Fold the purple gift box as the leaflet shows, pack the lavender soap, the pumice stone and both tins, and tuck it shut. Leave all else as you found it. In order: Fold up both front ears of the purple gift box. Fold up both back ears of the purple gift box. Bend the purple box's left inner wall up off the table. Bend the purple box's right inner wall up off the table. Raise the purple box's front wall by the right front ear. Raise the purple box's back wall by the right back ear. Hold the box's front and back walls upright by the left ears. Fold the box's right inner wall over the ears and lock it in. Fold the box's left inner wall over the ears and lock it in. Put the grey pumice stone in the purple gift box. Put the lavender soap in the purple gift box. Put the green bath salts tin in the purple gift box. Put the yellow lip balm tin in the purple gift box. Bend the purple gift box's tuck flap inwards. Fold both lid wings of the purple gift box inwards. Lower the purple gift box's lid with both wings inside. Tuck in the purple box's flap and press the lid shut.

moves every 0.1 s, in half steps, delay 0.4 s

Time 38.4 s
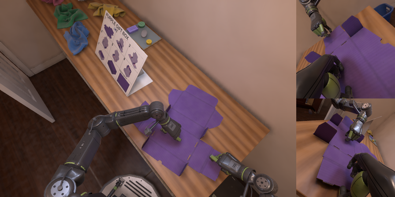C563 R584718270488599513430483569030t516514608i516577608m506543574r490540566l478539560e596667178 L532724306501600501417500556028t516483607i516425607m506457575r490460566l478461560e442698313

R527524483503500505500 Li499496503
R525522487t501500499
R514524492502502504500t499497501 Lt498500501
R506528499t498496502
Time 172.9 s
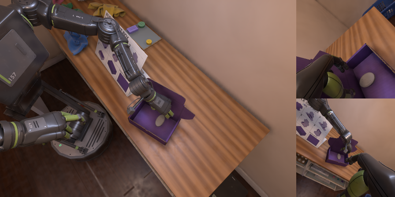C563 R437625285501600501582499557096t515488623i524605624m506606625r490540566l478539559e359597226 L518691328512598518416500554053t515487625i524420626m506419626r490459566l479461560e458629401

hold
L493494504t500501500i500498500m500499500
L462472503498498500500t500508500i500491500m500491500
L431446502
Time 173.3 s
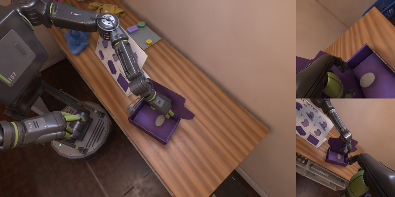C563 R437625285501600501582499557096t515488623i524605624m506606625r490540566l478539559e359597226 L518691328511598518416500554053t515487625i524420626m506419626r490459566l479461560e459624400

L417432505498498500500
L416428509499496502500t500503499e505460532
L422428518499492502500
L429426529499488502500
L436424543499484502500
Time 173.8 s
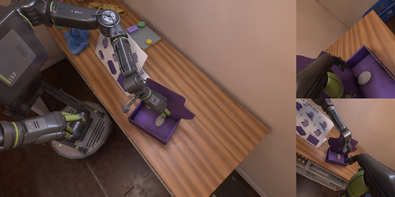C563 R437625285501600501582499557096t515488623i524605624m506606625r490540566l478539559e359597226 L510686328511598517415500553065t515493625i524413626m506413626r490459566l479461560e459622405

L443426556499482502500
L452428568499480502500e493462549
L460432577499476502500e490464554
L471440587499474502500e485468559
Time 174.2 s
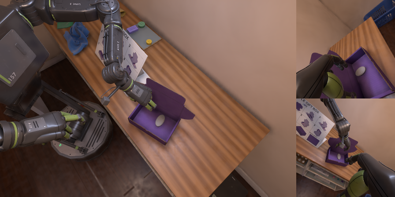C563 R436625285501600501582499557096t515488623i524605624m506606625r490540566l478539559e359598226 L494671331510598516413501549070t515496624i524411626m506411626r490459566l479461560e460614413

L478448593499474502500
L486454598499472502500
L491458603499472502500
L496466606499470502500
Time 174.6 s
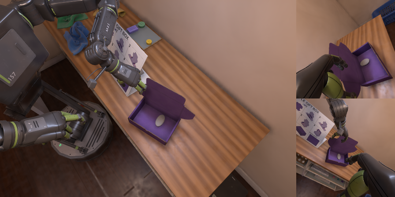C563 R437625286501600501582499557096t515488623i524605624m506606625r490540566l478539559e359597226 L482654347506599515405501533070t515496624i524411626m506411626r490459566l479461560e458605427

L500474607500470500500
L502480606500470500500e455494574
L504486606500470500500
L506492607500470500500
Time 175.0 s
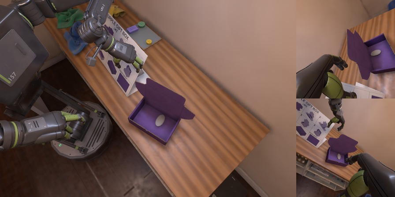C563 R437625286501600501582499557096t515488623i524605624m506606625r490540566l478539559e359597226 L480646365503599515401501515070t515496624i524411626m506411626r490459566l479461560e453602440

L506496607498468500500
L506500605498468500500
L508506605500468500500
L508510605500468500500
